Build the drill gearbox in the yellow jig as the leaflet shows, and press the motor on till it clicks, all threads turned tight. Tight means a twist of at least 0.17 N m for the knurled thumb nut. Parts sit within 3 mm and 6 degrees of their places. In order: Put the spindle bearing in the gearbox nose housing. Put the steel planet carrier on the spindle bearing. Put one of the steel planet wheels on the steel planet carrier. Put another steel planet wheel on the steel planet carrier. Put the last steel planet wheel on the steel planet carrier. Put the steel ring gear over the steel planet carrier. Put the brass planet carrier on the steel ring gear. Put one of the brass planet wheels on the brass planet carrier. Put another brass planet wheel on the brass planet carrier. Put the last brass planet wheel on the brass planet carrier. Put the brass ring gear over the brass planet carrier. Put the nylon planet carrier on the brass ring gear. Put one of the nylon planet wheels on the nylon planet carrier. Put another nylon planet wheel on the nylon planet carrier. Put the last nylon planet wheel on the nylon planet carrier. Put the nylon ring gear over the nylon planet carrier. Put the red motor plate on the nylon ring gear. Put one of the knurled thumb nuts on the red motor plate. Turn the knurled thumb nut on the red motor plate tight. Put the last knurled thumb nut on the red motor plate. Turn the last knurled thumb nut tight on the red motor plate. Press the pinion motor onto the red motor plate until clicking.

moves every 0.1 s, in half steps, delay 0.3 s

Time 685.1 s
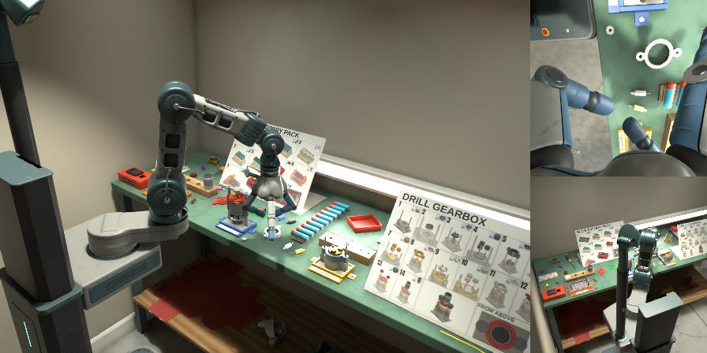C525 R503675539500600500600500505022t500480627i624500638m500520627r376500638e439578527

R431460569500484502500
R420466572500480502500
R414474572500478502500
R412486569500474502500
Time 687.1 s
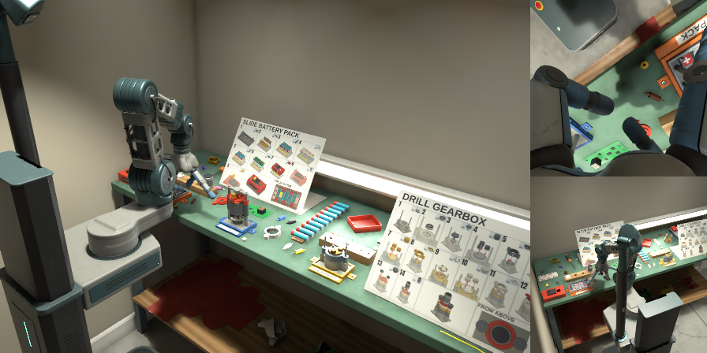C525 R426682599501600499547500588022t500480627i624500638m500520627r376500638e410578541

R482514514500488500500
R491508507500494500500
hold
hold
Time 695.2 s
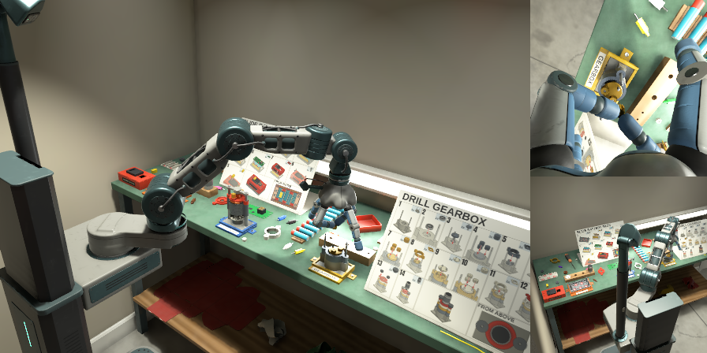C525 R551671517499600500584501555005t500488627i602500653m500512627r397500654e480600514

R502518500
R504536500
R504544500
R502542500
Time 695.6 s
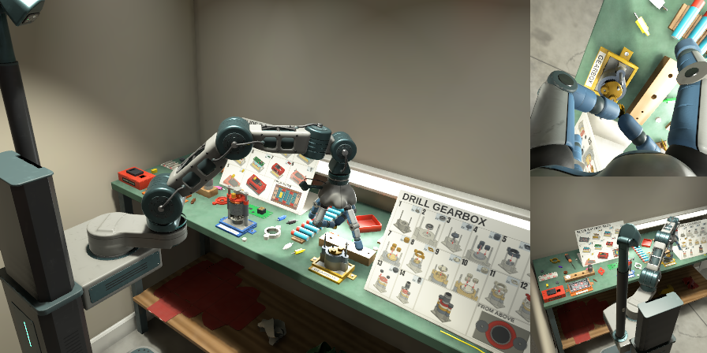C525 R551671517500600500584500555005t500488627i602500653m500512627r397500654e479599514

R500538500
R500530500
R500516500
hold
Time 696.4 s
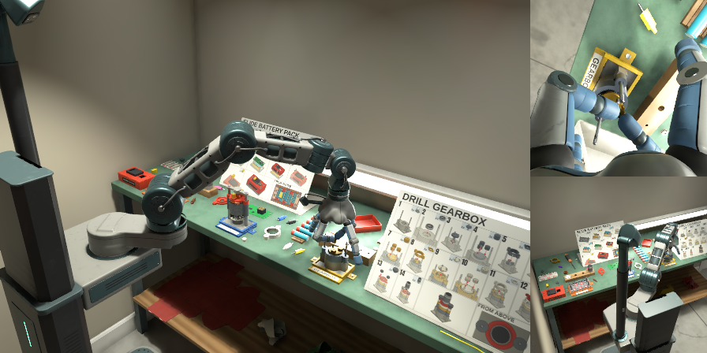C525 R552683517500600500584500555005t500488627i602500653m500512627r397500654e481602514

R500508500
R500510500
R500512500
R500512500
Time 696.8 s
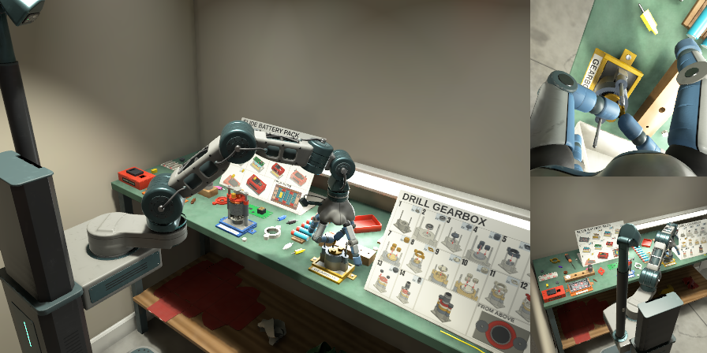C525 R552684517500600500584500555005t500488627i602500653m500512627r397500654e481602514

R500510500
R500506500
R500502500
hold
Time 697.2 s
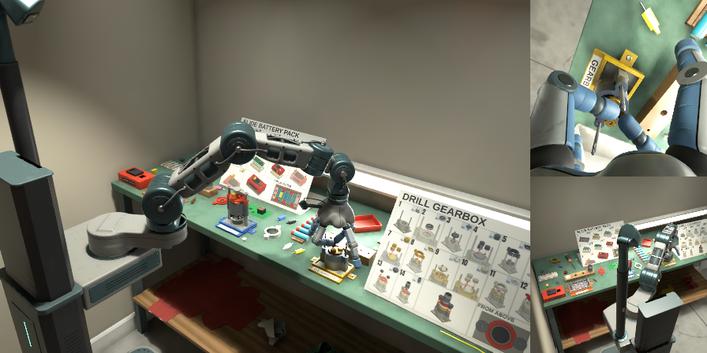C525 R552686517500600500584500555005t500488627i602500653m500513627r397500654e482602514

Rt500501499m500496496
R500500500
hold
hold
Rt500501500m500498499
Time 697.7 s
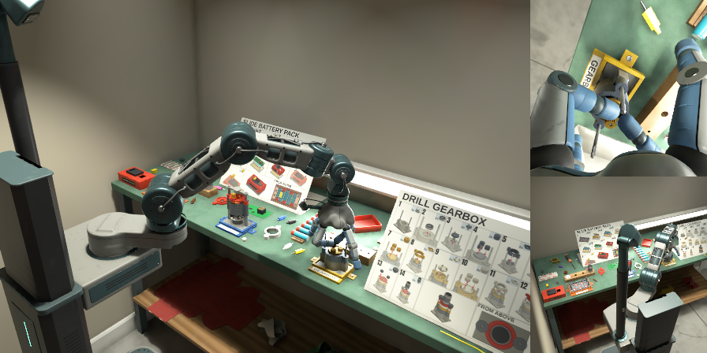C525 R552687517500600500584500555005t500488627i602500653m500512627r397500654e482602514

Rt500501500m500500501
Rt500498499m500503500
Rt500495499m500505500
Rt500492500i506500497m500508500r494500496
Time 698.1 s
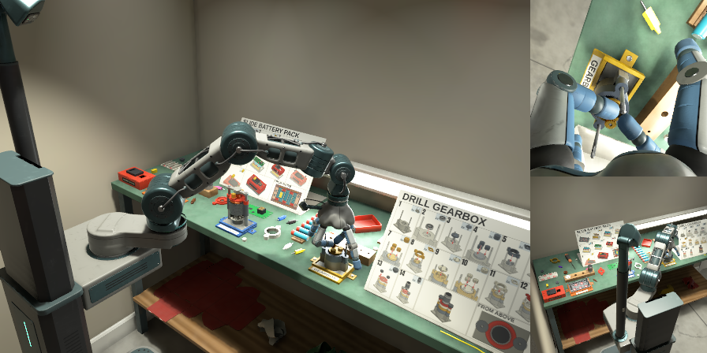C525 R552687517500600500584500555005t500488628i602500653m500512627r397500654e482603514

Ri514500491r487500491
Ri517500489r486500490
Ri515500490r487500491
R500498500i509500493r491500493
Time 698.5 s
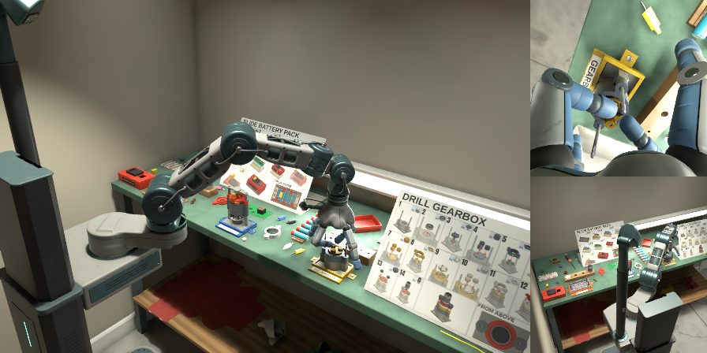C525 R552687517500600500584500555015t500483627i603500653m500517627r396500653e482602514

R500494500i505500495r493500495
R500484500i503500497
R500476500r498500498
R500466500e495494493
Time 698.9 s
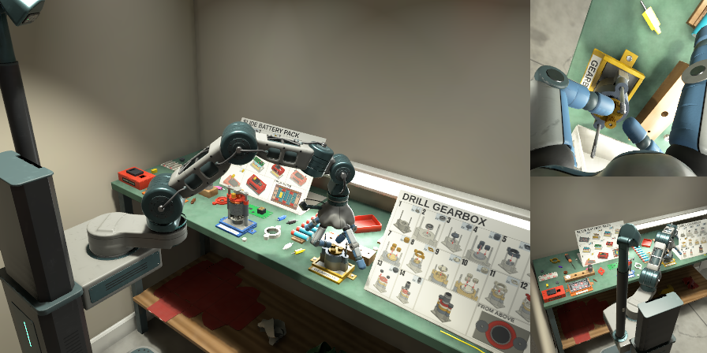C525 R552687517500600500584500555022t500480627i621500641m500520627r380500642e482602514

R500458500r499500499e493494493
R498452500
R500450502
R500462502
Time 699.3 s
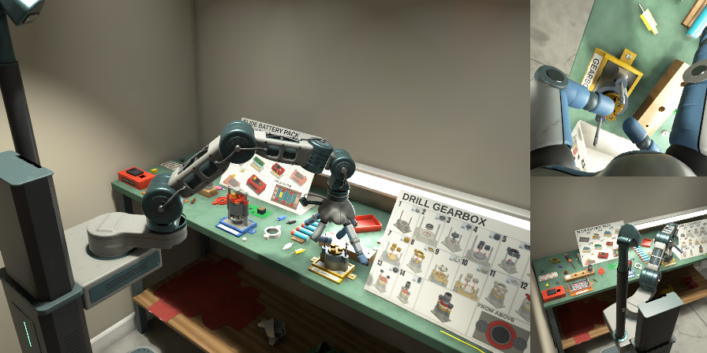C525 R552682517500600500584500555022t500480627i623500639m500520627r377500639e481601514

R500480500
hold
hold
hold
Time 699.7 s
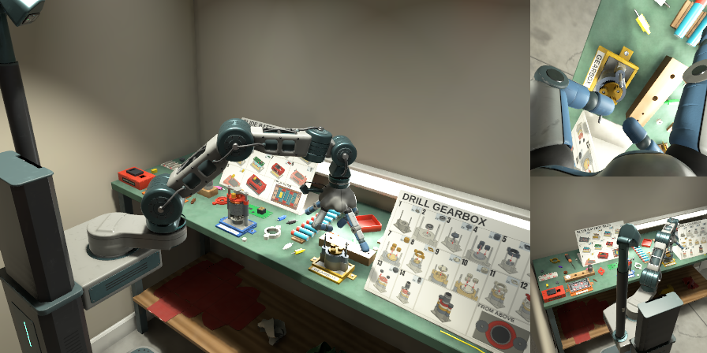C525 R552673517500600500583500555022t500480627i624500639m500520627r376500638e480600514

Rt500498504i499500501m500502504r501500501
Rt500484520i492500507m500516520r508500507
Rt500461530i481500513m500543531r519500513
Rt500439524i474500516m500560526r526500516
Rt500447510i477500513m500553512r523500513
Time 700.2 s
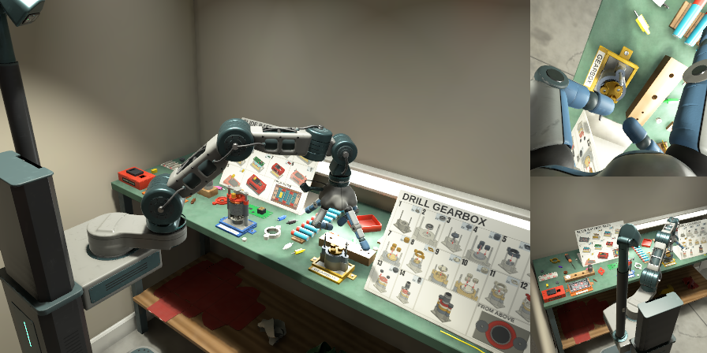C525 R552672517500600500584500555023t500479628i624500639m500521628r376500639e480600514

Ri486500507r514500507
Rt500486497m500518497
hold
Rt500497499
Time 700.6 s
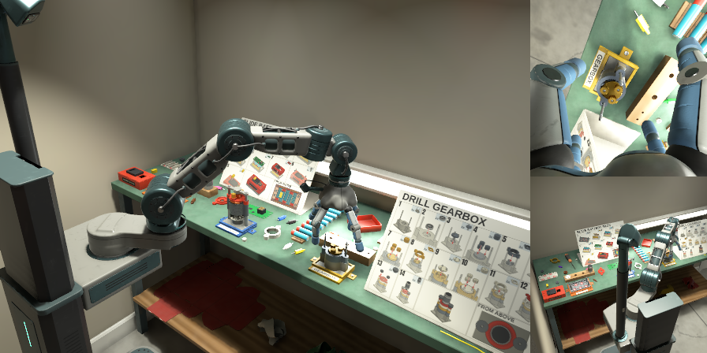C525 R552672517500600500584500555136t500420660i600500654m500575660r400500654e480600514

R492496501t500512500i487500500m500489499r513500500
R477486508m500488500
R460476516500496500500t500511500i489500500m500489500r511500500
R445468526500494500500t500511500i489500500m500489500r511500500
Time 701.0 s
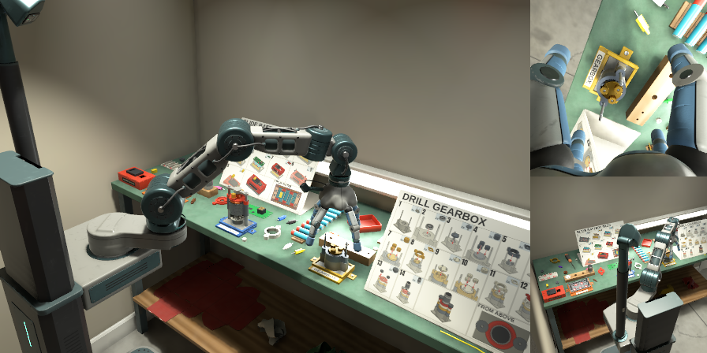C525 R552672517500600500584500555160t500407657i594500657m500592658r406500657e480600514

R432464539500492500500t500511500i489500500m500489500r512500500
R422462552500488502500t500511500i489500500m500489500r511500500
R417464564500484502500t500511500i489500500m500489500r511500500
R416468570500484502500t500511500i489500500m500489500r511500500
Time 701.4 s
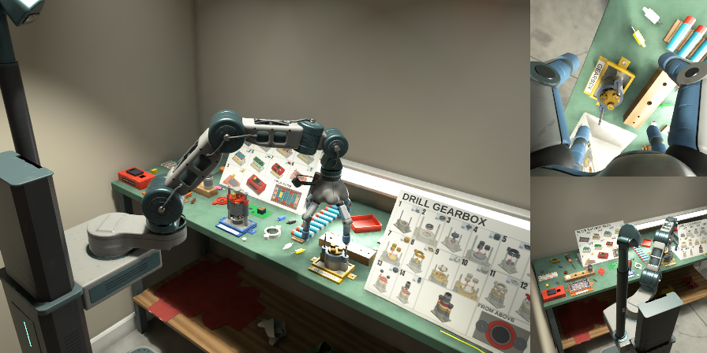C525 R544668520501600500582500557138t500422658i580500658m500578658r420500658e473593515

R418474572500482502500t500511500i489500500m500489500r511500500
R420478576500482502500t500511500i489500500m500489500r511500500
R422482578500480502500t500510500i489500500m500489500r511500500e445482510
R421484580500478502500t500505500i490500500m500495500r510500500
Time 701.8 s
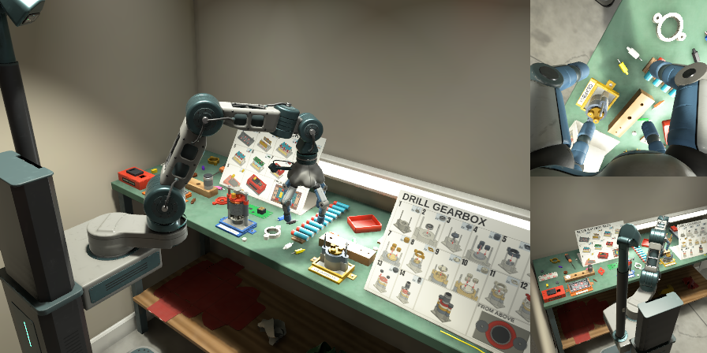C525 R528661532501600500576499565109t500437658i566500658m500565658r434500658e457583519

R422488578500478502500t500503500i495500500m500495500r505500500
R423492581502478502500t500502499i498500499m500497499
R423496581502476502500t500506499i494500499m500492499r506500499
R423498581500476502500t500502499i497500499m500497499r503500499
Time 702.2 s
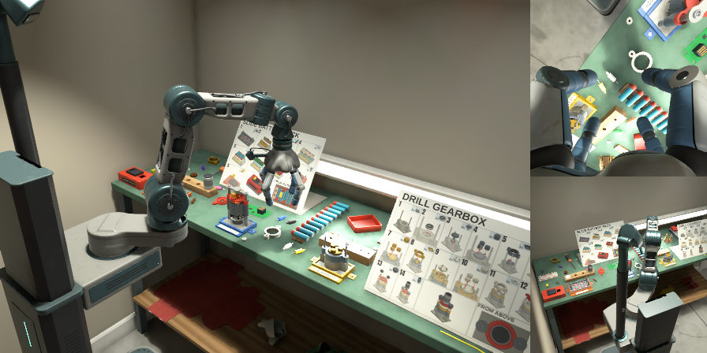C525 R511657548501600499566500575085t500449658i553500658m500553658r447500658e445579521

R423500583500476500500t500499500i499500500m500499500r501500500
R423504583500476500500m500502500
R425506581500474502500
R425508581500474502500
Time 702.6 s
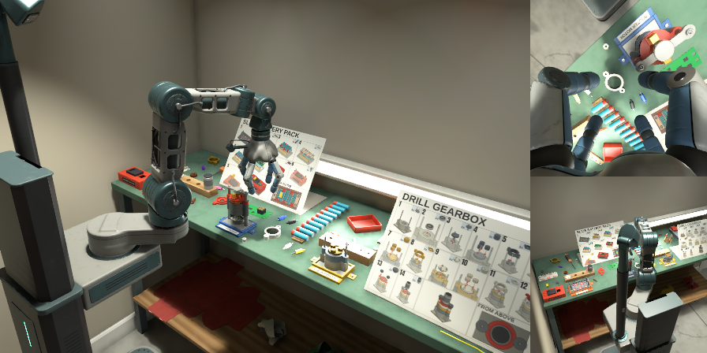C525 R495655565500600500553500585076t500453657i548500657m500548657r452500657e436578524

R425512581502472502500
R425514581502472500500
R427516581500472500500
R427518583500472502500
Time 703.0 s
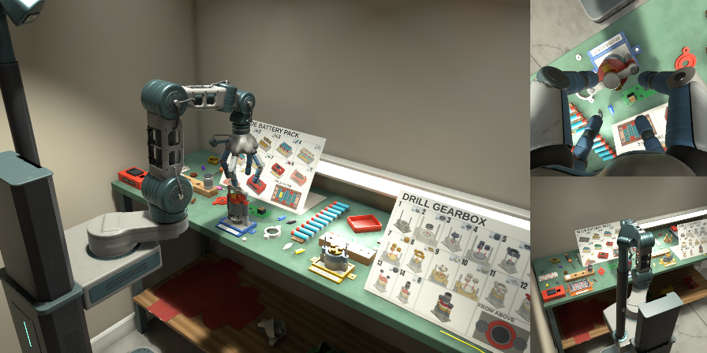C525 R479657582501600499537501593080t500451657i549500657m500549657r451500658e431577529

R428520579500474502500
R432520575502474500500
R439518568502476500500
R448516559502480500500
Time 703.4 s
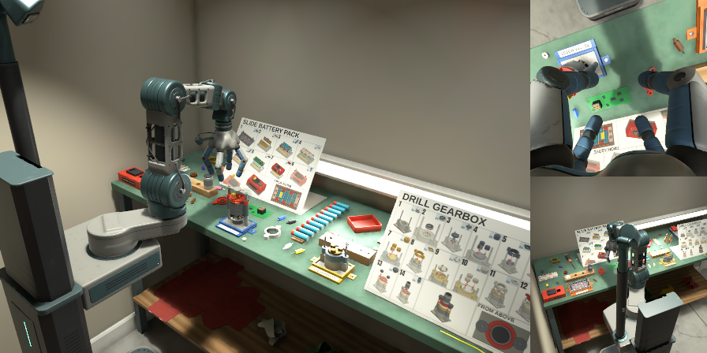C525 R463660599500600499517501599080t500451657i549500657m500549657r451500658e429577538

R461514546500484500500
R470510533500488500500
R482506520502492500500
hold
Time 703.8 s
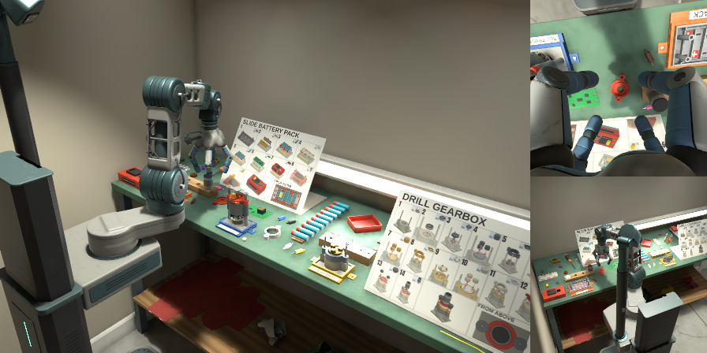C525 R450664613500600500500500600080t500451657i549500657m500549657r451500658e428578548

hold
R500500500
hold
B499500500
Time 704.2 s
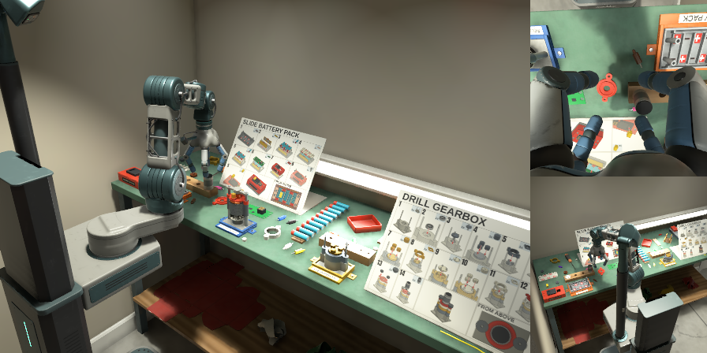C525 R445666618501600500494500600080t500451657i549500657m500549657r451500658e427579552

B491500500
B476500500
R498496496500500500500 B461500500
B453500499
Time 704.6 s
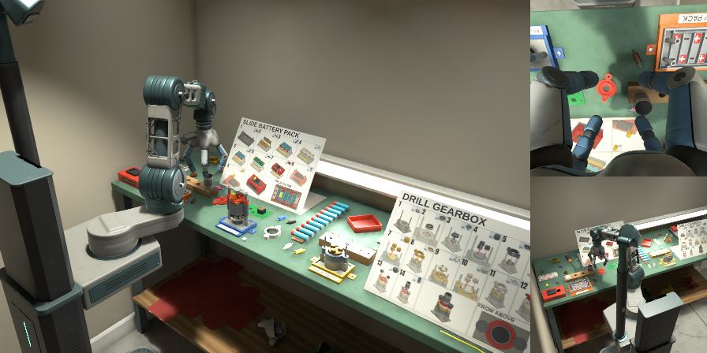C525 R445666618500600500494500600080t500451657i549500657m500549657r451500658e427579552

B451500499
B456500499
B468500499
B484500500
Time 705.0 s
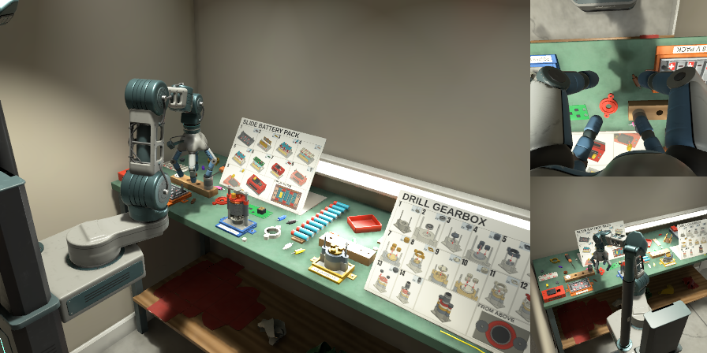C525 R434665604500600500494500600080t500451657i549500657m500549657r451500658e418579540

B496500504
B500500514
B501500527
R496498500 B500500541
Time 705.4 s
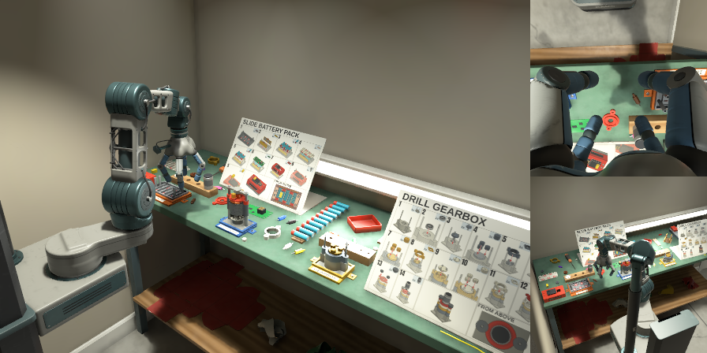C525 R427665595501600500494500600080t500451657i549500657m500549657r451500658e409579529

B500500551
R498500502 B500500559
B500500566
B500500572
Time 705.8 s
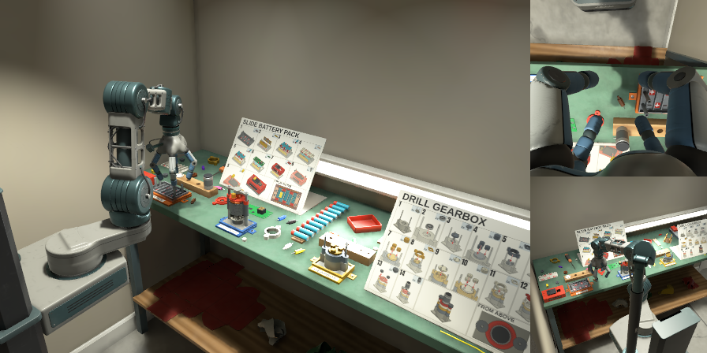C525 R416665601500600500485500599080t500451657i549500657m500549657r451500658e405579532

R498500499 B500500575
B500500576
B500500574
B500500571
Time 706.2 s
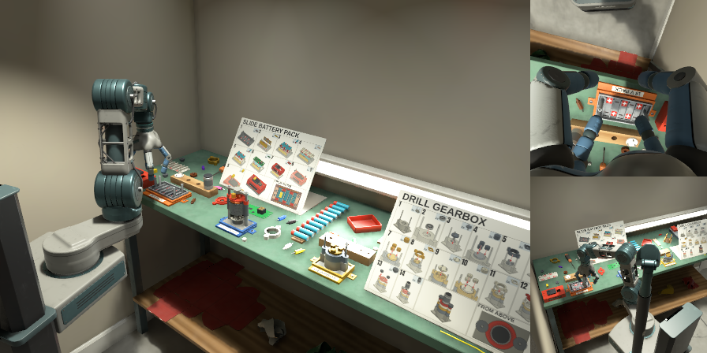C525 R390665610500600500465500594080t500451657i549500657m500549657r451500658e394579540

B500500566
B500500558
B500500549
B500500538
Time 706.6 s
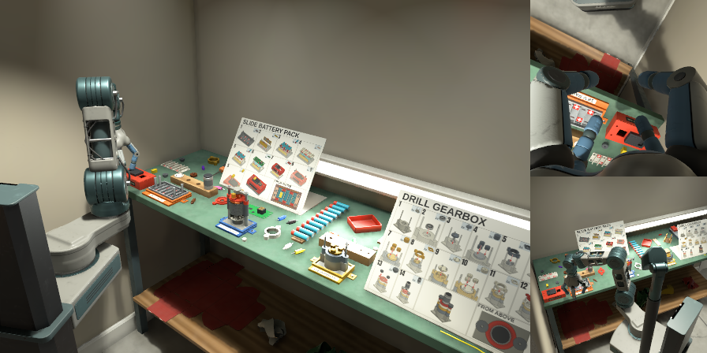C525 R361665613500600500445500583080t500451657i549500657m500549657r451500658e380579546

R503500500 B500500526
B500500513
R504500501 B502500501
B506500488
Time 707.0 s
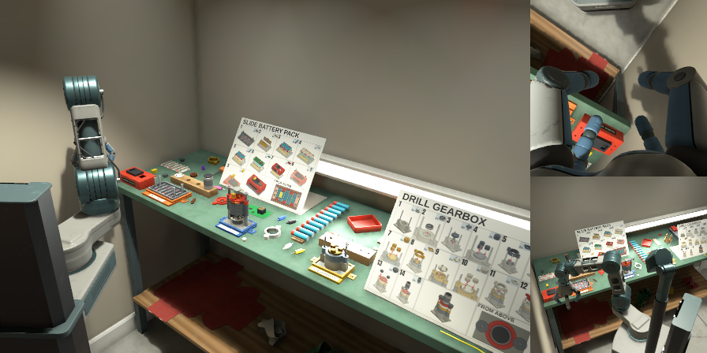C525 R342665612500600500434500575080t500451657i549500657m500549657r451500658e369579548

B513500475
B520499462
R503502503 B526499452
R504500501 B531498444
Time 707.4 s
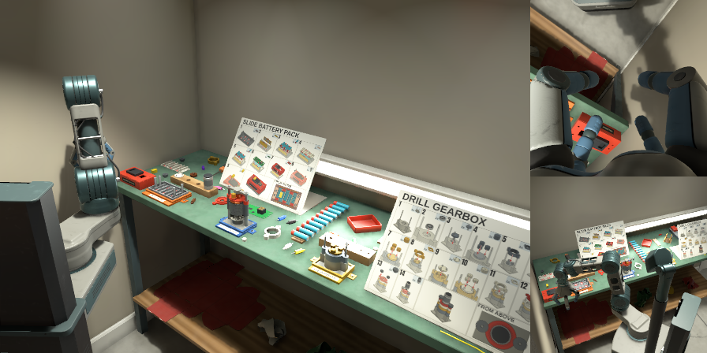C525 R344665614500600500434500575080t500451657i549500657m500549657r451500658e369579550

B535498437
B538497430
B541497427
B542497426
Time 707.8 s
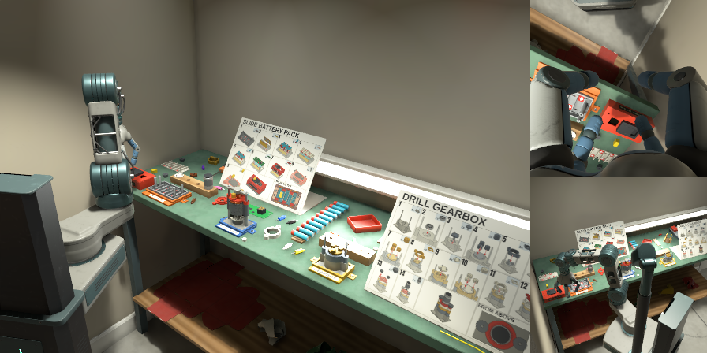C525 R366665627500600500447500585080t500451657i549500657m500549657r451500658e379579559

B542497427
B541497427
B538497432
B534498439
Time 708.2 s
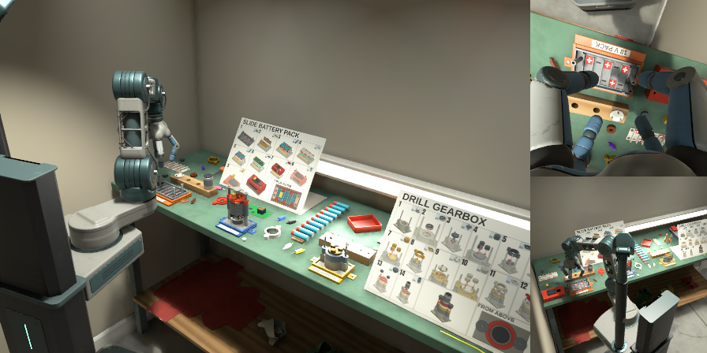C525 R401665640500600500467500594080t500451657i549500657m500549657r451500658e398579570

B530498447
B525498456
B519499467
B512499480
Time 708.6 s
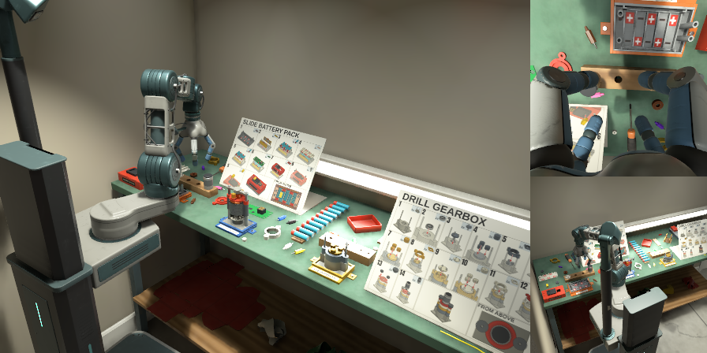C525 R434665645500600500487500599080t500451657i549500657m500549657r451500658e418579577

R496500500 B506499490
R496500500
hold
hold
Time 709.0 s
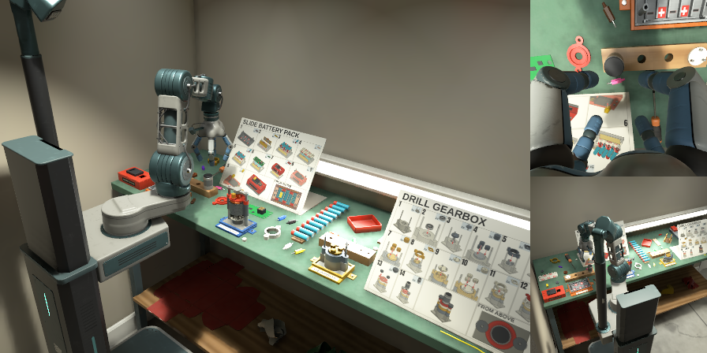C525 R449665645500600500496500600080t500451657i549500657m500549657r451500658e428579579

hold
R495504516500496500500 B500500500
R489510533500490500500
R484516553500482500500
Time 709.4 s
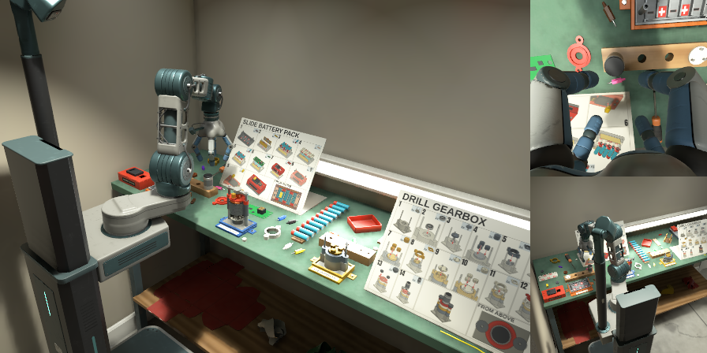C525 R449666645500600500496500600080t500451657i549500657m500549657r451500658e429579579

R481520567500478500500
R476524578500474500500
R473528590500472500500
R473528594502470500500
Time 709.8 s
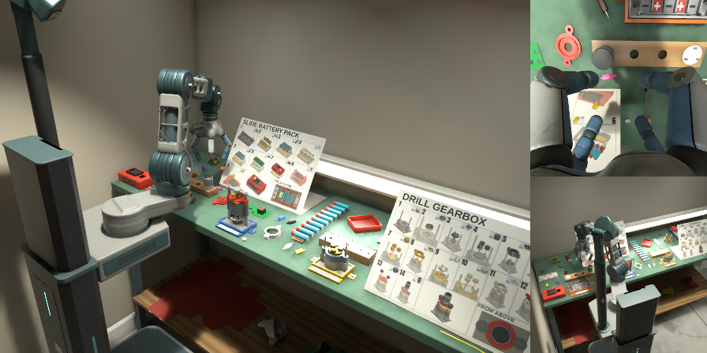C525 R446668653500600500487500599080t500451657i549500657m500549657r451500658e429580585

R474530596502470500500
R477530594502472498500
R476532596502472498500
R478530597502470500500
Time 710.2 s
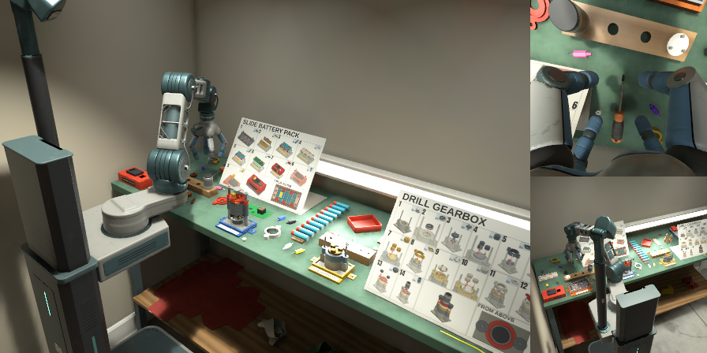C525 R441674672500600499467501594080t500451657i549500657m500549657r451500658e428586602

R481530595502470500500
R483530593502472500500
R483528589502474498500
R488524577502476498500
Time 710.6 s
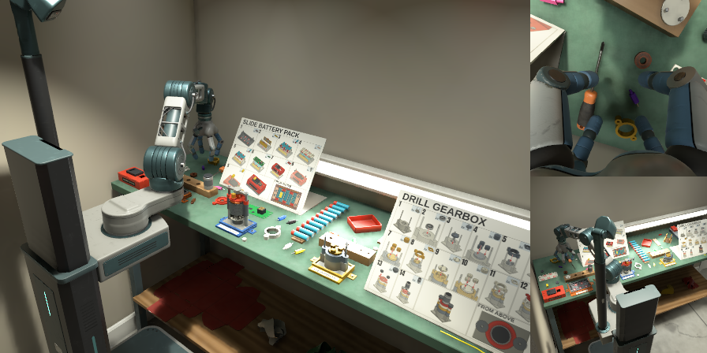C525 R436680692500600499448501585080t500451657i549500657m500549657r451500658e425596621

R491520563502480500500
R494514548502484500500
R495508534502490498500
R496502520502494498500
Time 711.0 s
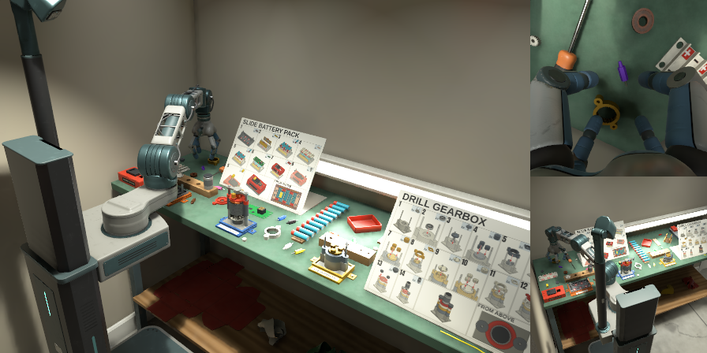C525 R433686709500600499433501574080t500451657i549500657m500549657r451500658e421612637

hold
R502500500500500500500
hold
R500500500
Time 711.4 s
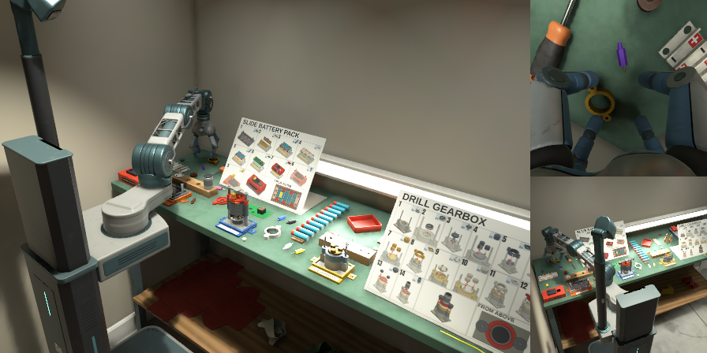C525 R432687715500600500428500569080t500451657i549500657m500549657r451500658e418623644

hold
hold
R498516496500504500500
R497532492500506500500
R499536492
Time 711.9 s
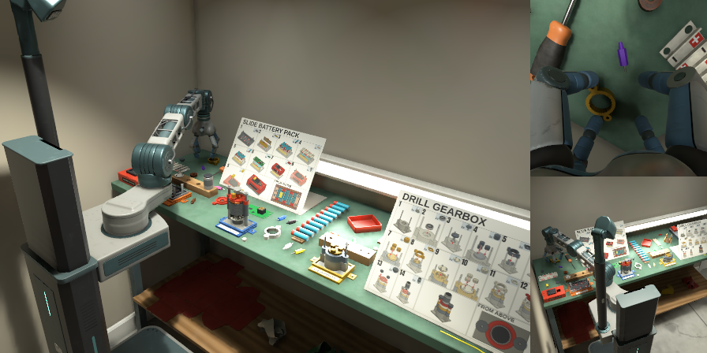C525 R432687715500600500428500569080t500451657i549500657m500549657r451500658e418624644

R500528498
R500526500
R500526500
R500520500
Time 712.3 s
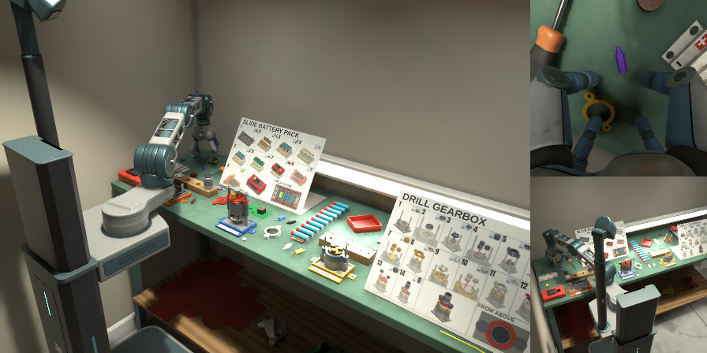C525 R432693714500600500430500571080t500451657i549500657m500549657r451500658e419622643

R500512500
R500506494
R503502486
R506500476
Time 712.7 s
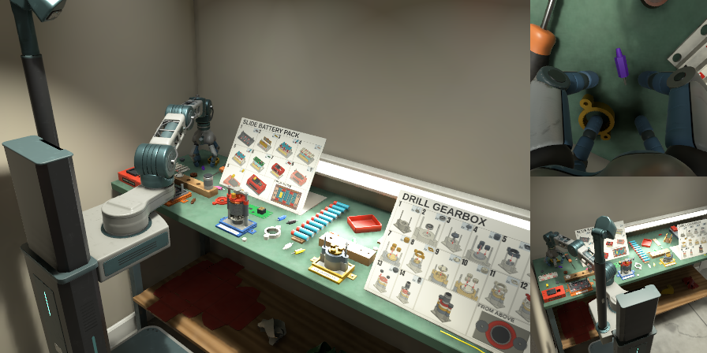C525 R432697714500600500430500571080t500451657i549500657m500549657r451500658e419624643

R506500468
R507498462
R507498460
R507498460
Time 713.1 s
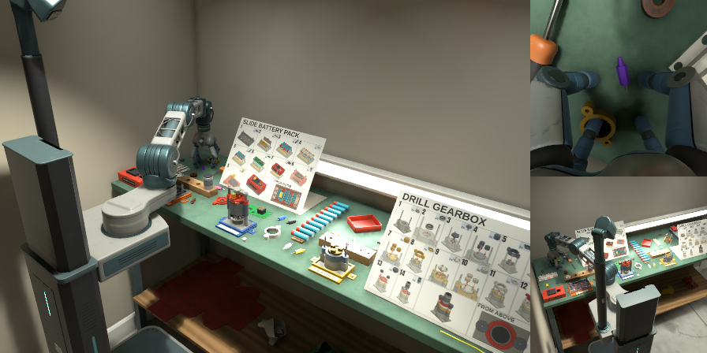C525 R432698711500600500430500571080t500451657i549500657m500549657r451500658e420620641

R505500464
R504500478
R500498494
R500494504r502500499
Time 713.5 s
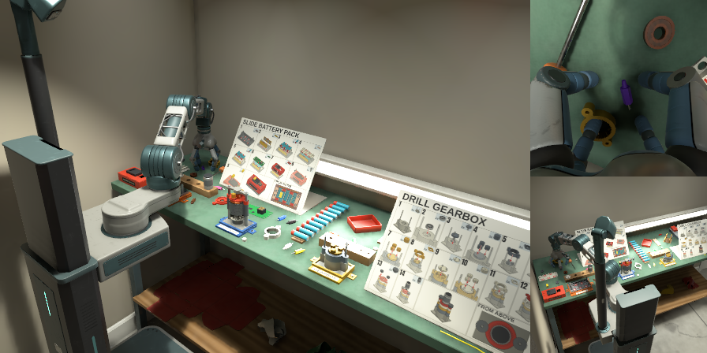C525 R434698703500600500429500571080t500451657i549500657m500549657r450500658e423612635

R500488506
R500480506r500500499
R498472506r499500500
R498466504
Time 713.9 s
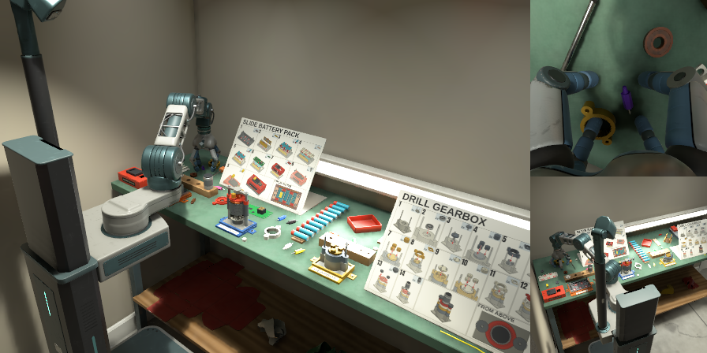C525 R434698701500600500430500571080t500451657i549500657m500549657r451500657e423610634

R500466504
R502478502
hold
hold
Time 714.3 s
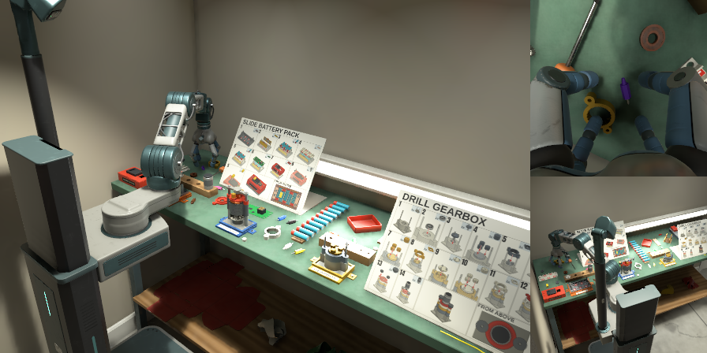C525 R433692702500600500430500571080t500451657i549500657m500549657r450500657e423609633

hold
R504498504500496500500t500504500i495500500m500496500r505500500
R509498511500488500500
R515498517500482500500t500504500m500496500
R518498521500476500500t500504500i497500500m500496500r504500500
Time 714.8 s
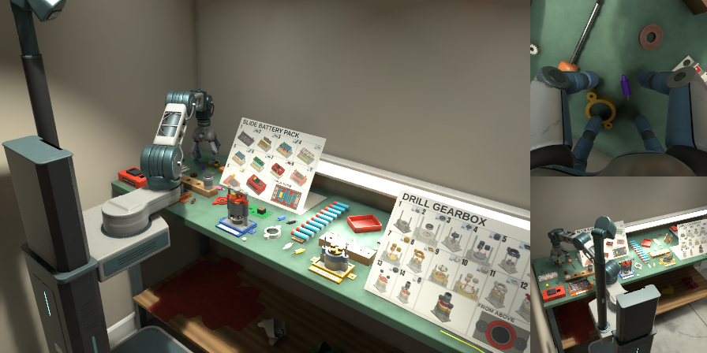C525 R434690703500600500429500571080t500451657i549500657m500549657r450500657e423609633

R522496526500472500500t500502500i496500500m500496500r504500500
R524496528500472500500t500502500i498500500r502500500
R520498524500474500500t500503499i495500499m500496499r504500499
R517498519500478500500t500499500i500500501m500500501r500500501
